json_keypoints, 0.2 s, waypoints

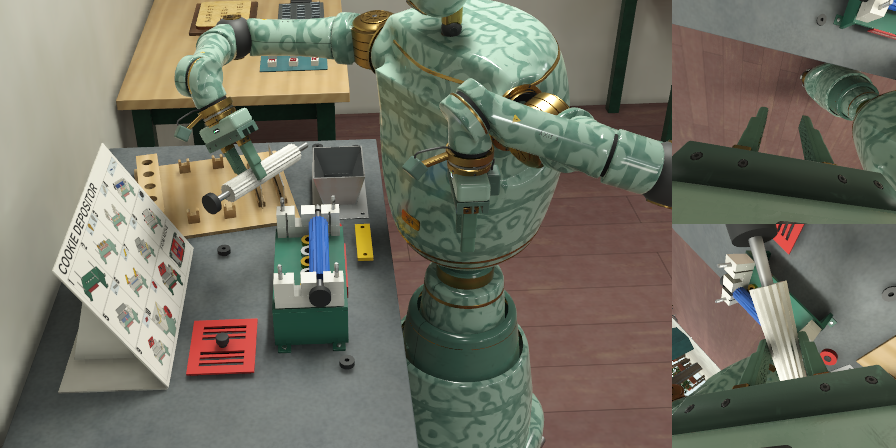R 427 -138 234, -19 53 -83, 27 -78 -56, 37. L 312 348 328, -1 1 -100, -52 -85 0, 42. Base. Camera 1082 1223 1125, -44 -71 -56, -84 54 -2
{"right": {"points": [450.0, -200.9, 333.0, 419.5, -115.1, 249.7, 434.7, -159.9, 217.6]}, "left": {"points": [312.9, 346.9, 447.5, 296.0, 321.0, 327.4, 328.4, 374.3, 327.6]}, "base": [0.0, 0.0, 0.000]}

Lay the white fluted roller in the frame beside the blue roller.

{"right": {"points": [471.5, -139.6, 316.9, 415.8, -63.6, 239.2, 436.8, -92.3, 209.8]}, "left": {"points": [312.6, 347.4, 447.3, 295.8, 321.4, 327.3, 328.3, 374.6, 327.4]}, "base": [0.0, 0.2, 0.000]}
